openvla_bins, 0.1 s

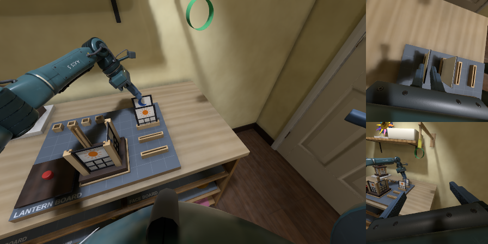R 322 -44 234, -57 -52 64, 77 -62 17, 110. L -190 -115 606, 46 57 68, 33 61 -72, 17. Base. Camera 477, 0 -72 -69

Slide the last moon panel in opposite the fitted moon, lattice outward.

128 128 128 128 128 128 255 130 131 132 128 128 128 37 128 128 128
